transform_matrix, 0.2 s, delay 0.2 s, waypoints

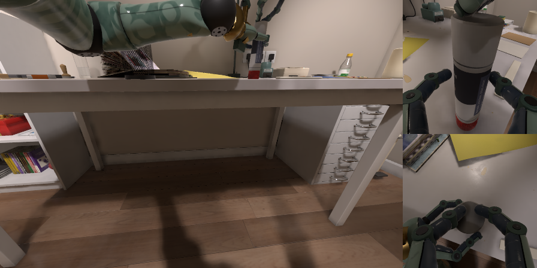R 554 211 894, 28 67 -69, 91 -40 -2, 7, tips 0 -9 96, 0 9 96. L 550 211 836, 98 -12 -15, -12 -99 0, 34, tips 0 23 97, 0 -22 97. Head 39 23. Camera 116 59 755, 72 58 -39, 63 -78 0
right matrix: 0.290 0.915 0.281 0.554 0.627 -0.404 0.667 0.211 0.723 -0.017 -0.690 0.894; gripper: 0.007; thumb: 0.000 -0.009 0.096; index: 0.000 0.009 0.096
left matrix: 0.153 -0.124 0.980 0.550 -0.019 -0.992 -0.122 0.211 0.988 0.000 -0.154 0.836; gripper: 0.034; thumb: 0.000 0.023 0.097; index: 0.000 -0.022 0.097
head: 0.676 0.400

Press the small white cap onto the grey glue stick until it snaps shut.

right matrix: 0.300 0.914 0.274 0.545 0.637 -0.406 0.655 0.187 0.710 -0.022 -0.704 0.916; thumb: 0.000 -0.009 0.097; index: 0.000 0.009 0.098
left matrix: 0.152 -0.124 0.981 0.552 -0.021 -0.992 -0.122 0.212 0.988 -0.002 -0.153 0.835; gripper: 0.046; thumb: 0.000 0.029 0.097; index: 0.000 -0.028 0.097
